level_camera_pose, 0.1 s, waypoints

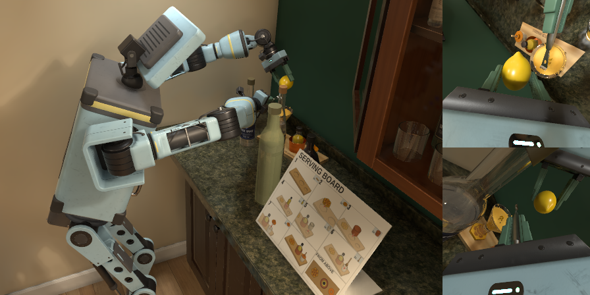R 220 791 1698, 57 19 80, 37 -93 -4, 13. L 293 729 1761, 49 75 -44, -55 66 52, 56. Base. Camera 1891, 1 52 86, 100 -2 0
R555698675557519580537407496013 L573682690549575456445566552056 B500500500

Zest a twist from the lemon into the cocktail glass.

R547695666561526575550414489000 L573682690549575456421560515050
